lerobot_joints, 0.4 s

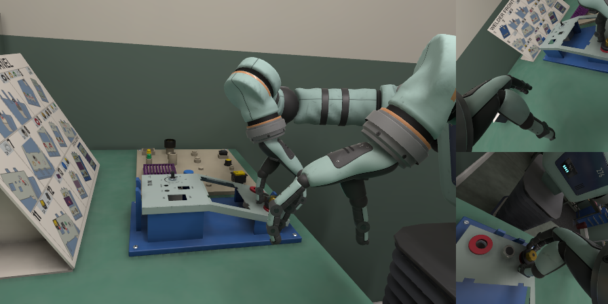R joints 94 46 -54 97 151 -121 -47, 496 -67 45, 25 3 -97, -91 34 -23, 33, tips 13 17 105, 20 62 105, 5 62 106. L joints 120 76 -83 132 97 -87 105, 503 133 103, 0 0 -100, -99 15 0, 81, tips 13 10 103, 17 -88 105, 3 -88 105. Torso joints 103. Base. Camera 661 447 294, -15 -94 -29, -99 13 7
{"right_j1.pos": 93.6, "right_j2.pos": 45.7, "right_j3.pos": -54.1, "right_j4.pos": 96.6, "right_j5.pos": 151.3, "right_j6.pos": -121.4, "right_j7.pos": -46.8, "right_grip.pos": 41, "right_thumb_x.pos": 12.8, "right_thumb_y.pos": 16.9, "right_thumb_z.pos": 104.5, "right_index_x.pos": 20.3, "right_index_y.pos": 62.4, "right_index_z.pos": 105.2, "right_middle_x.pos": 5.2, "right_middle_y.pos": 62.4, "right_middle_z.pos": 105.6, "left_j1.pos": 120.2, "left_j2.pos": 76.3, "left_j3.pos": -82.6, "left_j4.pos": 132.3, "left_j5.pos": 97.4, "left_j6.pos": -86.8, "left_j7.pos": 105.4, "left_grip.pos": 100, "left_thumb_x.pos": 12.8, "left_thumb_y.pos": 9.6, "left_thumb_z.pos": 103.2, "left_index_x.pos": 17.2, "left_index_y.pos": -88.1, "left_index_z.pos": 104.6, "left_middle_x.pos": 3.2, "left_middle_y.pos": -88.2, "left_middle_z.pos": 105.1, "t1.pos": 103.2, "forward.pos": 0.0, "left.pos": 0.0, "turn_left.pos": 0.0}

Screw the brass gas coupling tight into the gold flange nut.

{"right_j1.pos": 93.6, "right_j2.pos": 45.7, "right_j3.pos": -54.1, "right_j4.pos": 96.6, "right_j5.pos": 151.3, "right_j6.pos": -121.4, "right_j7.pos": -46.8, "right_grip.pos": 13, "right_thumb_x.pos": 13.3, "right_thumb_y.pos": 27.3, "right_thumb_z.pos": 102.7, "right_index_x.pos": 19.8, "right_index_y.pos": 57.7, "right_index_z.pos": 105.2, "right_middle_x.pos": 5.2, "right_middle_y.pos": 56.0, "right_middle_z.pos": 103.9, "left_j1.pos": 120.2, "left_j2.pos": 76.3, "left_j3.pos": -82.6, "left_j4.pos": 132.3, "left_j5.pos": 97.4, "left_j6.pos": -86.8, "left_j7.pos": 105.4, "left_grip.pos": 100, "left_thumb_x.pos": 12.6, "left_thumb_y.pos": 10.4, "left_thumb_z.pos": 103.1, "left_index_x.pos": 17.3, "left_index_y.pos": -88.1, "left_index_z.pos": 104.6, "left_middle_x.pos": 3.3, "left_middle_y.pos": -88.3, "left_middle_z.pos": 104.9, "t1.pos": 103.2, "forward.pos": 0.0, "left.pos": 0.0, "turn_left.pos": 0.0}
